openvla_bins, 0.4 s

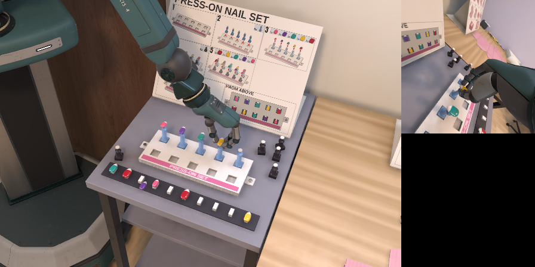R 51 16 1048, -2 69 72, 94 26 -23, 9, tips 15 33 124, 24 58 125, 6 57 126. Base. Camera 828, 2 -70 -72

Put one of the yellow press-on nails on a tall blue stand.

128 128 128 127 128 129 18 128 127 129 128 128 128 128 129 129 128 128 128
